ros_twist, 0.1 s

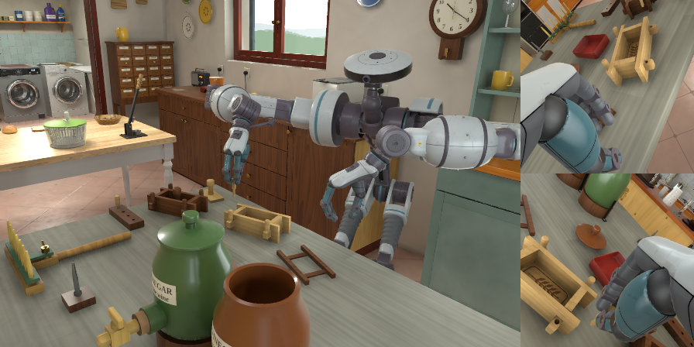R 651 -302 147, 10 -1 -100, 98 19 9, 2, tips 21 45 153, 30 64 154, 6 71 155. L 663 78 115, 0 1 -100, -53 85 0, 34, tips 21 -31 153, 30 -85 154, 6 -85 154. Base. Camera 1753 420 619, -82 -47 -33, -50 87 1

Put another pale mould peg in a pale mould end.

right_twist: {linear: {x: -0.051, y: 0.121, z: -0.047}, angular: {x: -0.01, y: -0.08, z: -0.01}}
right_gripper: {position: 0.000}
right_thumb: {thumb_x: 0.000, thumb_y: 0.000, thumb_z: 0.000}
right_index: {index_x: 0.000, index_y: 0.000, index_z: 0.000}
right_middle: {middle_x: 0.000, middle_y: 0.000, middle_z: 0.000}
left_twist: {linear: {x: 0.000, y: 0.000, z: 0.000}, angular: {x: 0.00, y: 0.00, z: 0.00}}
left_gripper: {position: 0.034}
left_thumb: {thumb_x: 0.000, thumb_y: 0.000, thumb_z: 0.000}
left_index: {index_x: 0.000, index_y: 0.000, index_z: 0.000}
left_middle: {middle_x: 0.000, middle_y: 0.000, middle_z: 0.000}
cmd_vel: {linear: {x: 0.000, y: 0.000}, angular: {z: 0.00}}
